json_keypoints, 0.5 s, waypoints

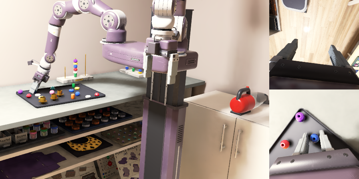R 282 -619 23, 31 -32 -90, -72 -70 0, 34. L 325 364 308, 0 0 -100, 0 100 0, 94. Base. Camera 1077 1025 534, -67 -69 -26, -72 69 5
{"right": {"points": [245.1, -580.9, 130.8, 301.4, -600.1, 23.2, 262.5, -638.0, 23.3]}, "left": {"points": [325.0, 364.3, 428.3, 324.8, 421.2, 308.3, 324.8, 307.2, 308.4]}, "base": [0.0, 0.0, 0.000]}

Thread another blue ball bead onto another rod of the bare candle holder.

{"right": {"points": [244.1, -580.8, 149.9, 294.8, -605.9, 42.3, 266.5, -632.9, 42.4]}, "left": {"points": [325.0, 364.2, 428.5, 324.9, 421.0, 308.4, 324.9, 307.0, 308.6]}}
